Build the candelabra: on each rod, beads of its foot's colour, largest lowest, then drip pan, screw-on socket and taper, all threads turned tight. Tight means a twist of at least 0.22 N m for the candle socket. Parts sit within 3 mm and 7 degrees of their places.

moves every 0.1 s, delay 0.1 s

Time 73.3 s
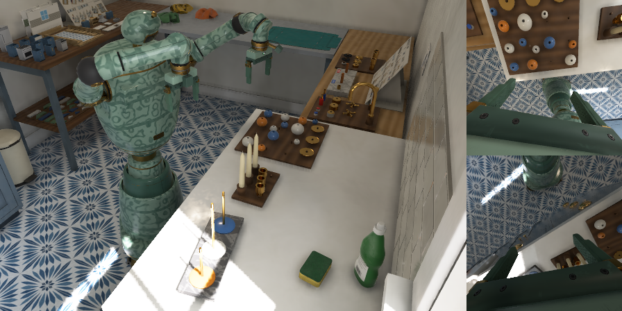C536 R455661559500600500569501572110e387619536 L527665623500600500431500428110e509627690

hold
R500502500501504501500
R502505500502510501500
R505510499503519502500 L499499500
R507515498505528504500
R509519498507535504500
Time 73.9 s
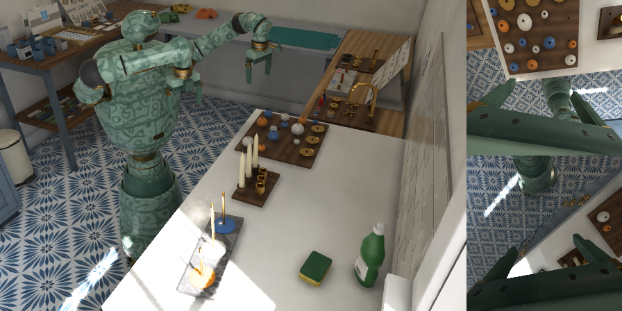C536 R457665558496600505586500550110e390623535 L527665622500600500431500428110e509627690

R511521498508540503500 L500500501
R512521497509541501500
R513521497509542500500
R514522497509542499500
R514522497509541497500
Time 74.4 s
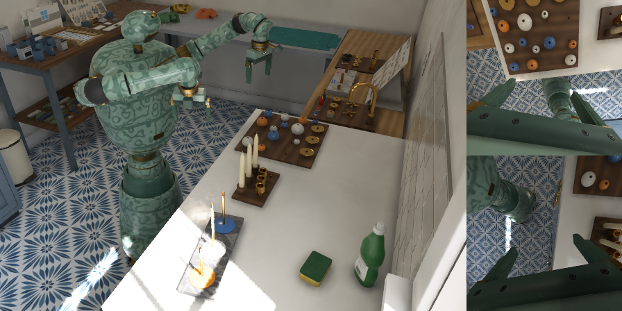C536 R464677557505597522597501475110e391636528 L527665623500600500431500428110e509627690

R515521496508541495500
R515520495507542495500
R515520495507542494500
R515521494506542492500
R515521493505542491500
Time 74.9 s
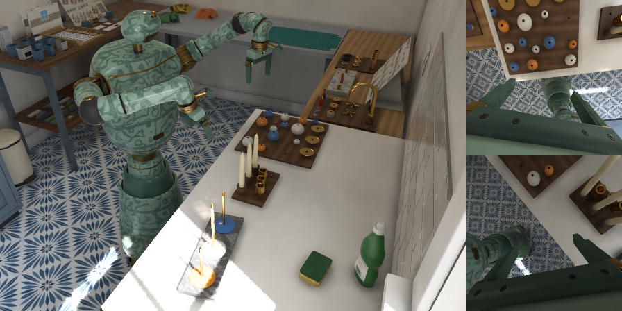C536 R473689554534592519550500414110e385649521 L527665623500600500431500428110e509627690

R515521492503542491500
R514520491502542491500
R513520490501541491500
R511519491499538492500
R509516492498533494500
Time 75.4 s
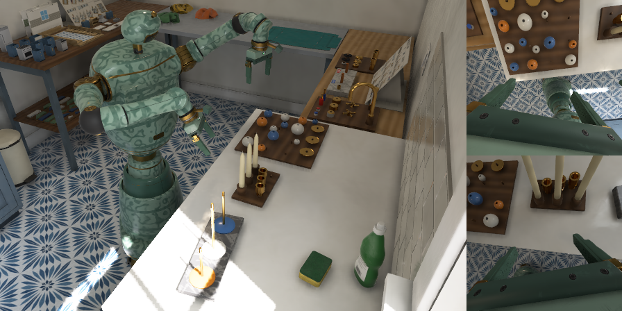C536 R480701548552584487476500403110e388656521 L527665623500600500431500428110e509627690

R506511494498524495500
R504507496499515497500
R501504498499508498500
R500501499
hold
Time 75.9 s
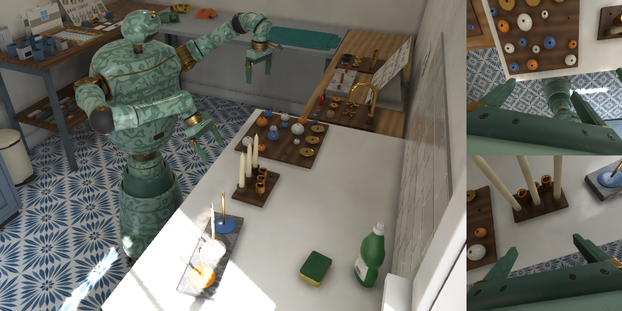C536 R483705546552581471451500413110e393657523 L527665623500600500431500428110e509627690

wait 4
R499499501
hold
R499499500
hold
hold
B500500503
B500498512
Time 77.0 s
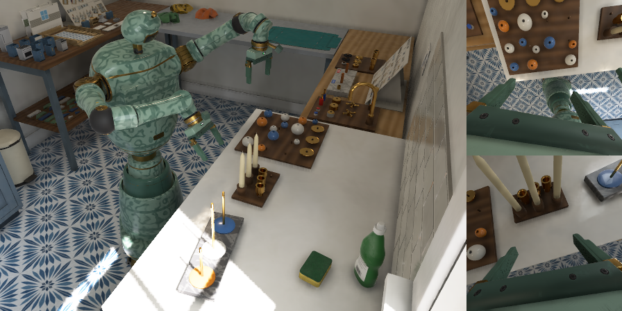C536 R483704547552581471452500412110e393656523 L527665623500600500431500427110e509627690

B500496523
B500495535
B500494545
B500493554
B500491562
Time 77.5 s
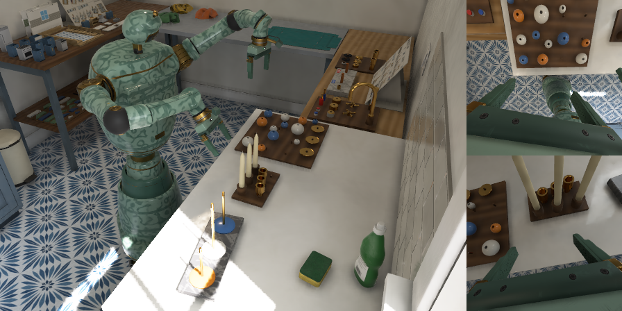C536 R495705559555581479465500406110e409656523 L527665641500600500442500418110e500627705

B500490568
B500490573
B500490575
B500489577
B501489577
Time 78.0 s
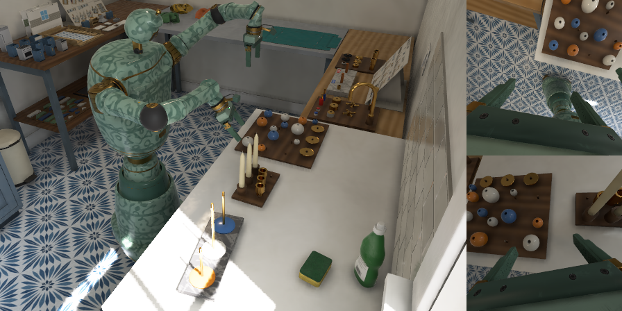C536 R512705589559581495492500400110e440656530 L521665676500600500467500406110e476627730

B501490574
B500490570
B500491564
B500492556
B500493548
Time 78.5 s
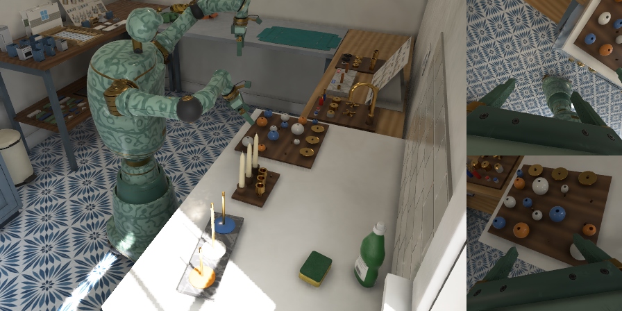C536 R520704619558581510518500402110e465656543 L506665706500600500492500400110e450627747

B500495538
B500497527
B500498515
hold
hold
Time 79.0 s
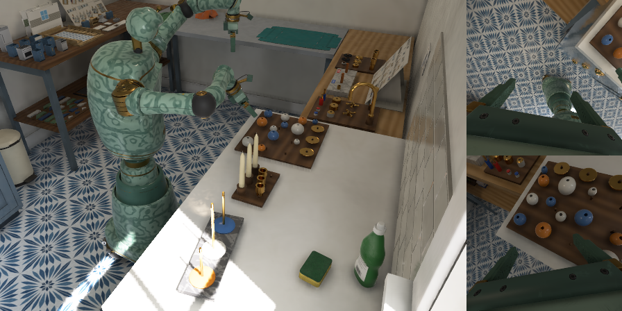C536 R521704629557581516527500404110e473656550 L499665715500600500501500400110e439627751

hold
hold
R504506502500500500460
R510515504500500500460
R515523506500500500466
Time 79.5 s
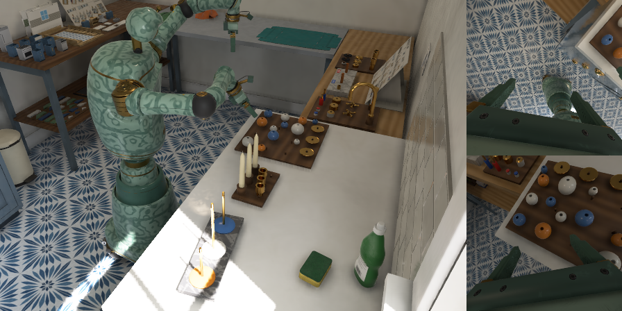C536 R523708630557581516526500404070e474659551 L499665715500600500501500400110e440627750

R518526507
R517525507500500500500
R515522505
R513520504
R512518503
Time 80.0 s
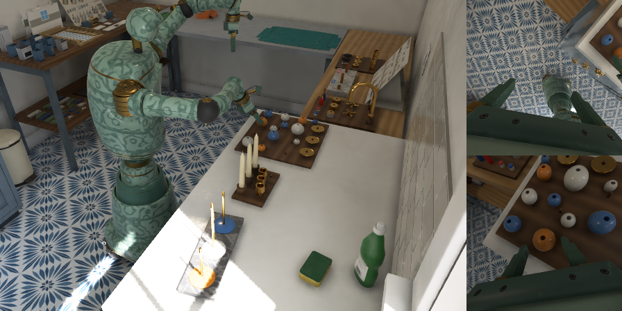C536 R532721633556581515526500404064e476668557 L499665715500600500501500400110e440627750

R509513503
R506508501
R503503500
hold
hold
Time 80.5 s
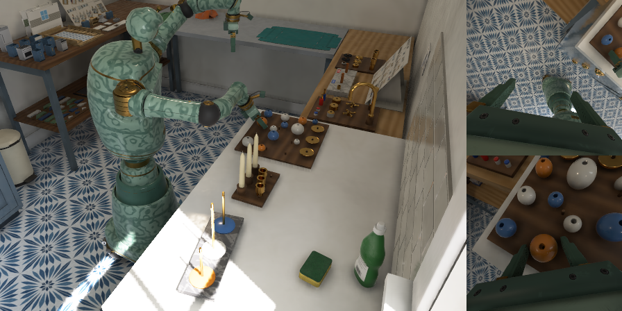C536 R535725634557581516526500404064e476671559 L499665715500600500501500400110e440627750

R499499500500500500482
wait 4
R499499500500500500497
hold
hold
R500489500
R499478499
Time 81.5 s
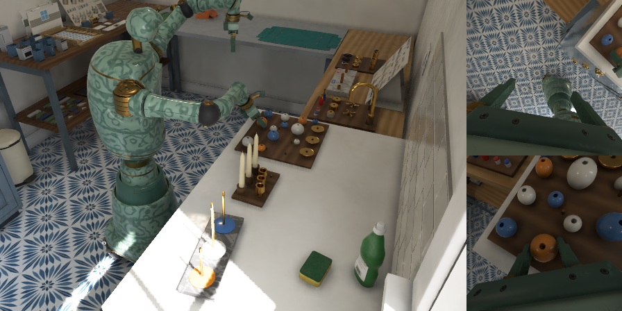C536 R535725634556581515526500404049e476670559 L499665715500600500501500400110e440627750

R496470491500501500500
R492468481500503500500
R487476466500505500500
R483488455500507500500
R481493450500508500500
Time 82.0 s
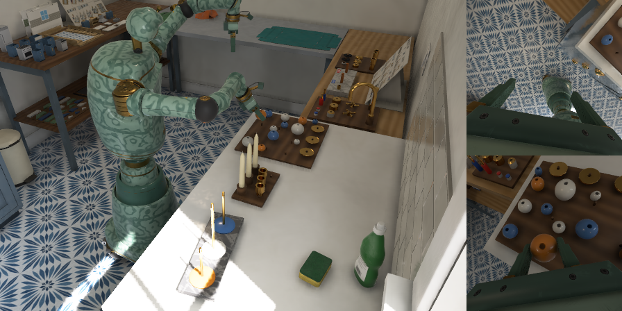C536 R531711623558581513521500402049e472661546 L499665715500600500501500400110e440627750

R481494450500509500500
R481494450499509500500
R480494450499508501500e475492463
R480495449500508501500e471493463
R480494449500508500500
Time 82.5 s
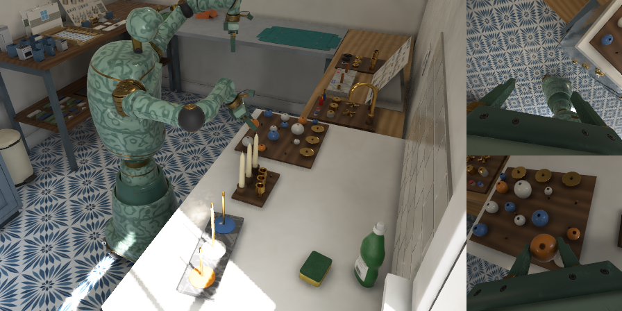C536 R521708596559581504506500400049e459658525 L499665715500600500501500400110e440627750

R480494450499508500500
R480494450499508501500
R481494450500509501500
R481494450500509500500
R480494449500508500500
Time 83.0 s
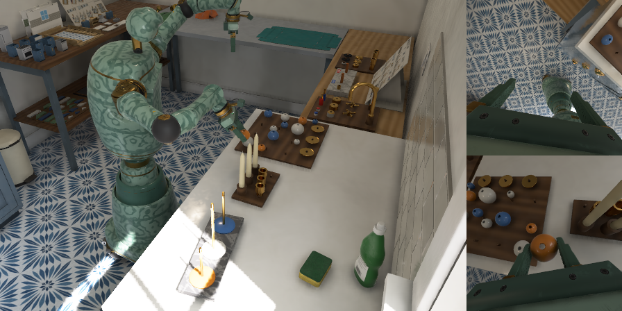C536 R511705569559581495491500400049e439659508 L499665715500600500501500400110e440627750

R480494450499508500500
R480494450499508500500
R481494450500508500500
R481494450500509500500
R480493450499509500500
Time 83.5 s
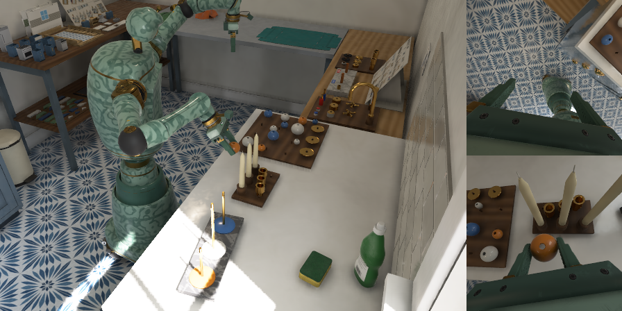C536 R500702541557581487476501403049e414663498 L499665715500600500501500400110e440627750

R480493450499508501500
R481494451500508501500
R481494451500508500500e465512500
R480494451499508500500e467512501
R480493451499508500500e471511503 Le500500501
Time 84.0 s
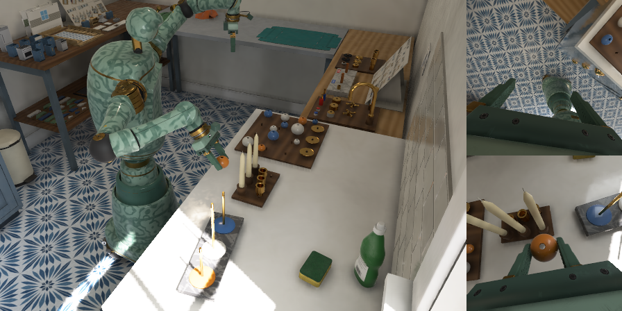C536 R490699514554581478462501408049e393669497 L499665715500600500501500400110e440628750

R481492451499509500500
R481494450500510500500
R482495450500511500500
R484494450499509500500e488504503
R484493450499507500500e492504502
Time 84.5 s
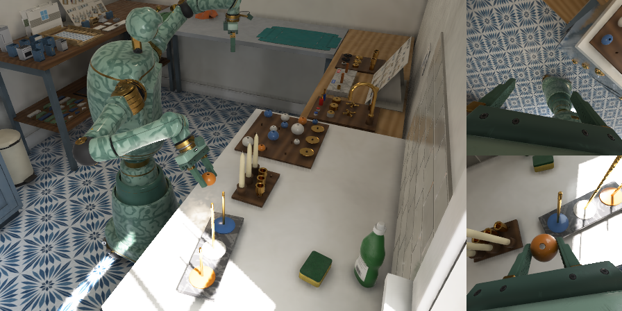C536 R480695486549581469446501416049e382672499 L499665715500600500501500400110e440628751

R485492450499507500500e496502501
R487493449499507500500e500499500
R489493449499507500500e504498499
R489493449499508500500e508497497
R489493449499508500500
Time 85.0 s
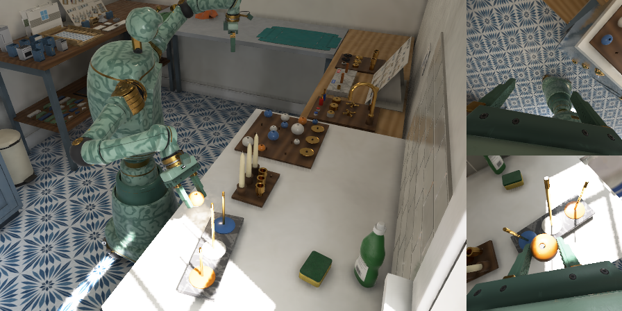C536 R472692458545581463436500423049e383672499 L499665715500600500501500400110e440627751

R490493449499508500500
R491493453499508500500
R492494458499507500500
R495494468499505500500
R497496479499503500500
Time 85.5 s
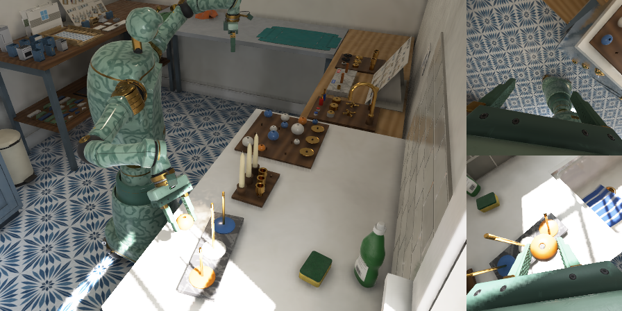C536 R467689433539581457426500433049e391668498 L499665714500600500501500400110e440628751

R499497489
R500498497
hold
hold
hold
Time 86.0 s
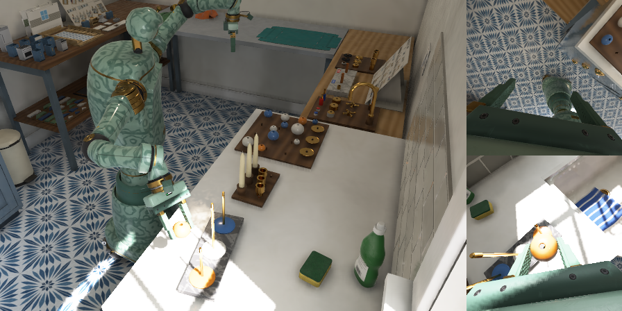C536 R467689429539581456425500434049e392667497 L499665715500600500501500400110e440628751

hold
R508499495
R516499488
R523500484500501500500
R525500482
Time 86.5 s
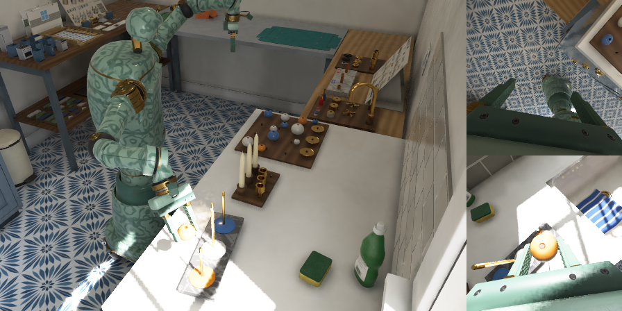C536 R473689424538581456425500434049e401665497 L499665715500600500501500400110e440627751

R520500486
R512500491
R505502495
R502504498
R501505500
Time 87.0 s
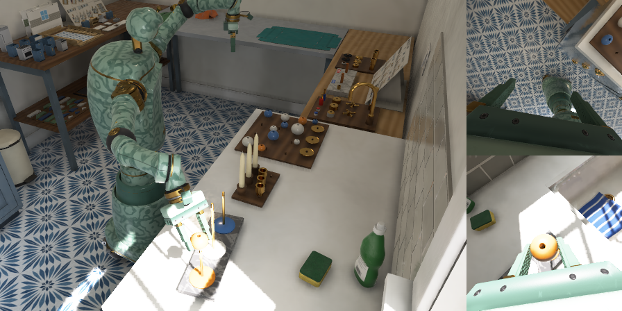C536 R479690420538581456424500435049e412662498 L499665715500600500501500400110e440627751

R500505500
R499503500
hold
hold
R499507501
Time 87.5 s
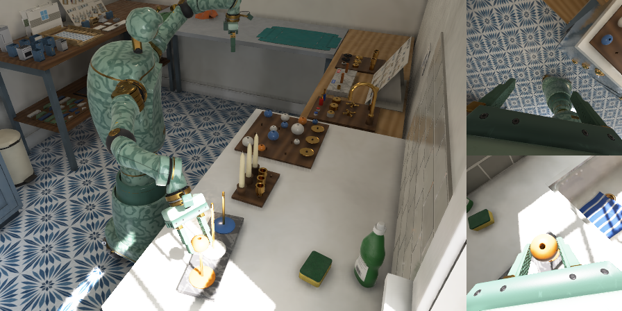C536 R480692420538581456424500435049e412662498 L499665715500600500501500400110e440627751

R499516501
R499525500
R499531500
R499536500
R499537500
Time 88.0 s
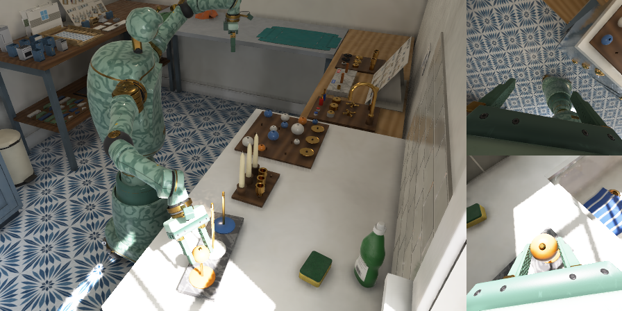C536 R480707420538581455424500435049e409665498 L499665715500600500501500400110e440628751

R498533501
R498525501
R499516500
R499510500500500500514
hold
